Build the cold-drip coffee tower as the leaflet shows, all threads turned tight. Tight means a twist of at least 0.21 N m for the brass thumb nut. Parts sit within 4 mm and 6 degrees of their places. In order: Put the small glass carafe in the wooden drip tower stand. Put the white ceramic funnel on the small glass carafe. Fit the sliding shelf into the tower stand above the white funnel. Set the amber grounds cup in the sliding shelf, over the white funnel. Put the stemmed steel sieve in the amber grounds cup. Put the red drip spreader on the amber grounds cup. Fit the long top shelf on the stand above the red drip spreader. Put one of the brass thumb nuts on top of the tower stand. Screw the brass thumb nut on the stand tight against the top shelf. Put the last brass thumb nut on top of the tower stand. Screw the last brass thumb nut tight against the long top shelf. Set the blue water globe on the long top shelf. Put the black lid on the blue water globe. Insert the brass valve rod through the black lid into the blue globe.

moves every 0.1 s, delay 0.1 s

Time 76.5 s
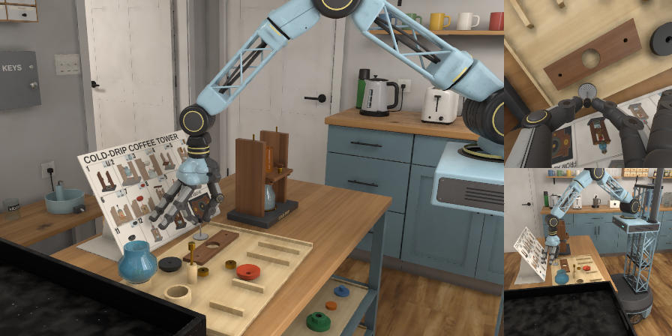C516 R465625544500600500418500443013t500479676i530623658m500515678r470625657e549477532

Rt500502499i500501499m500496498r500499501
Rt500506497i500498501m500489495r500496504
Rt500510495i500494505m500483492r500493506
Rt500511495i500492507m500483492r500492507
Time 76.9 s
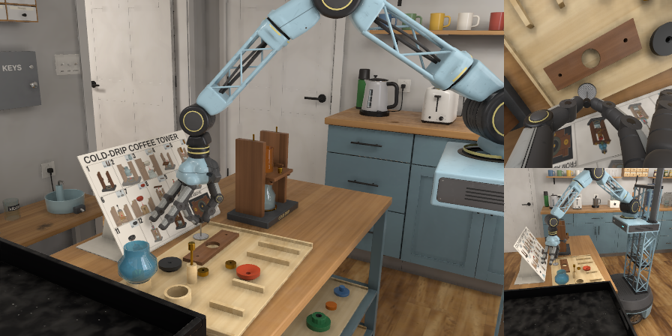C516 R465625545500600500418500443009t500481676i530620661m500513678r470623658e549477532

Rt500511496i500493505m500483493r500490508
R500498500i500494504r500492505e500499495
R500490500i500495503r500494505e504494494
R501479500i500493504m500482492e508488497
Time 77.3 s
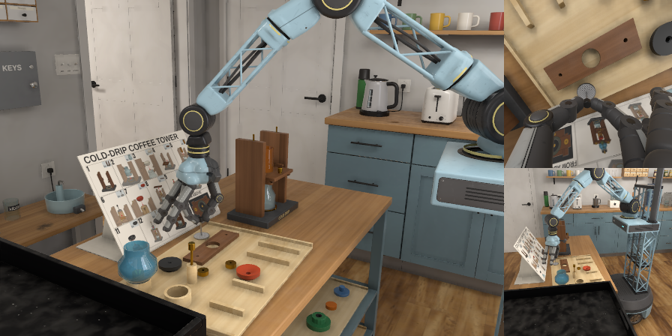C516 R465624545500600500418500443008t500482675i530611668m500513678r470611668e549477532

R504468504501502500500i500493504r500493504
R507461509501505499500i500492504
R512456514501508499500i500493504
R516454519500511498500i500494503r500494503
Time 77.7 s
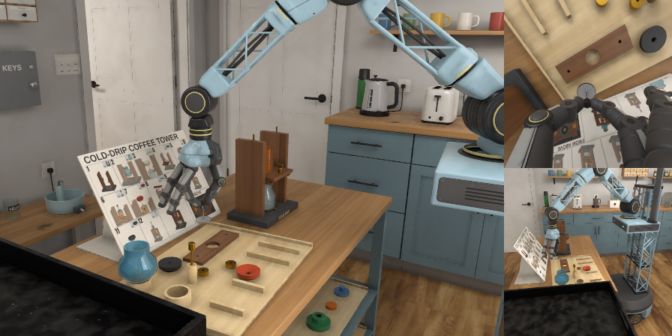C516 R467611547501600501415501447008t500482675i530602673m500513678r470604672e554470531

R519453521500513498500i500494503r500495503
R518454522501513498500
R518454522501513498500i500497501r500496502
R518454522501514497500i500498501r500499500
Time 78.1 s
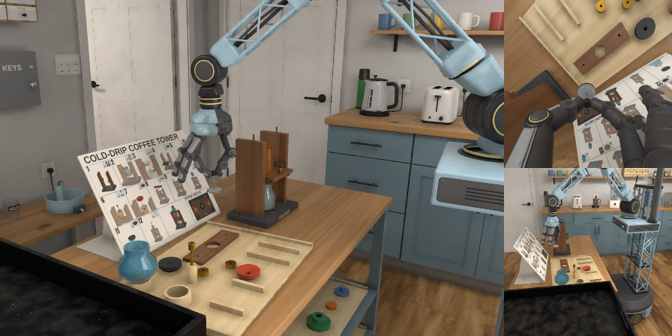C516 R474591556502600502407503464008t500482675i530596676m500513678r470599675e565458532

R518454522500514497500
R518454522500513497500r500499500
R518454522500513497500r500497501
R518454523500513497500e519485499
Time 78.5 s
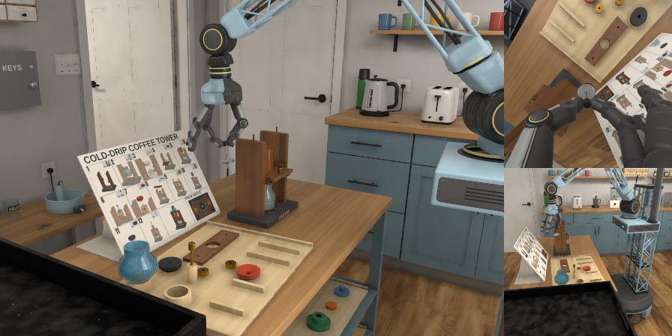C516 R482571565506600501402506483008t500482675i530595676m500513678r470597675e575449533

R519455522500513498500
R520456523500514497500
R522464527500516497500
R523475530500517497500
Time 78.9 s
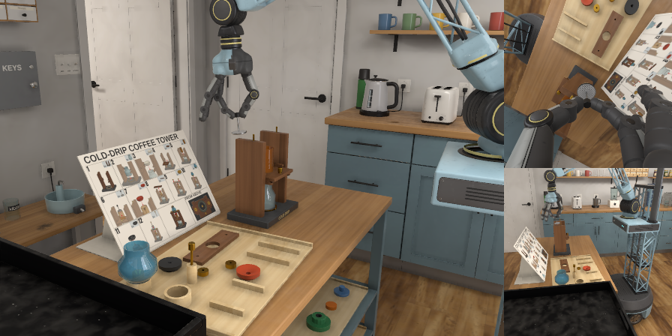C516 R489555574508600500400508500008t500482675i530595677m500513678r470595676e583443534

R525490530500518497500
R526502530499518496500
R526516531499518496500
R524525531499518497500
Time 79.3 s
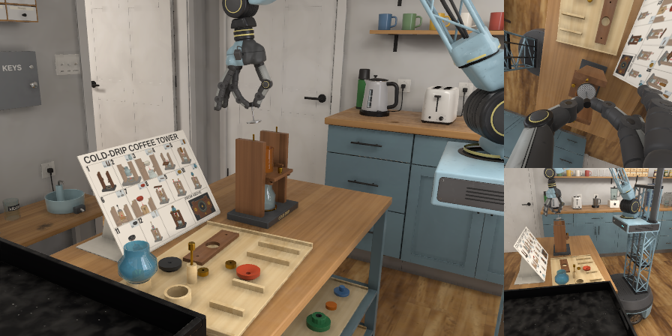C516 R500549588512599496405513529008t500482675i530595677m500513678r470595676e587441538

R522531527499515498500
R517533520500512499500
R510530511500507499500
R503523503
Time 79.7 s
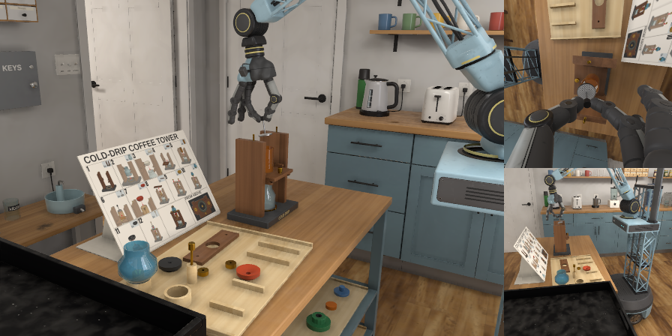C516 R508563599514599493414516548008t500482675i530595677m500513678r470595676e584443543

R500512500
R500504500
hold
hold
R500501500
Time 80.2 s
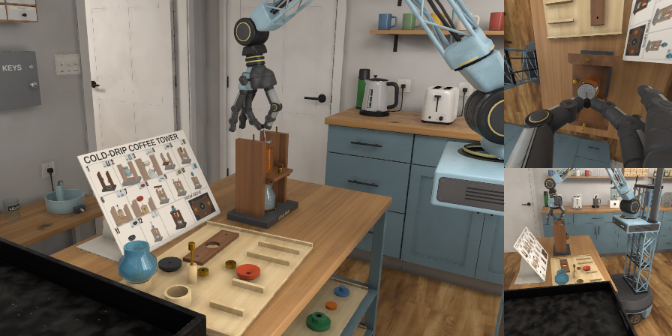C516 R509567599514599492414516548008t500482675i530595677m500513678r470595676e582445544

R500503499
R500505499
R500506499
R500505500
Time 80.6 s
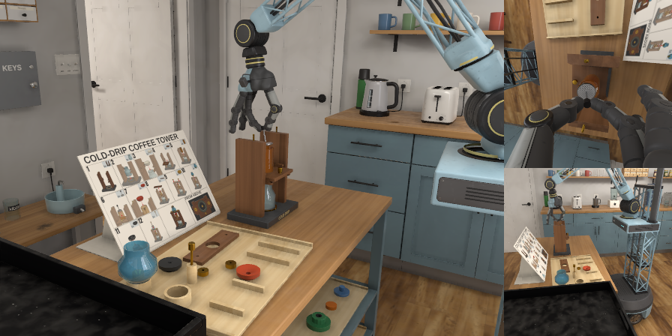C516 R509569599514599492414516548008t500482675i530595677m500513678r470595676e581445544

R499505501
R499505501e495504498
R499505501
R499505500
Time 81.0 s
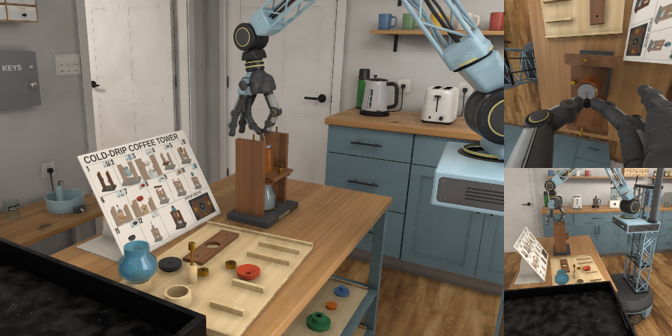C516 R508571599514599492414516548008t500482675i530595677m500513678r470595676e580446544

R500505500501500501500
R501505500502500502500
R502504499502500503500
R503504498502500504500
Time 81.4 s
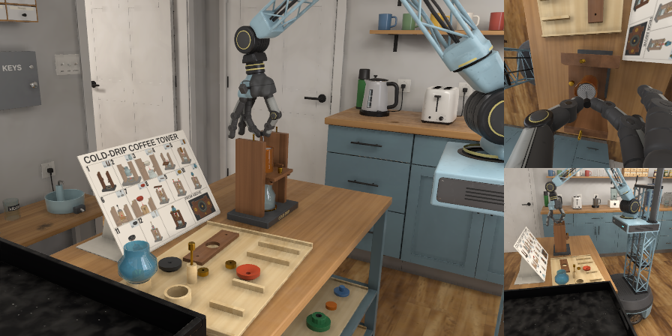C516 R508573599512599494414514549008t500482675i530595677m500513678r470595676e579447543

R502505498502500504500
R502505498502500503500
R502505499502500503500
R503505499502500503500
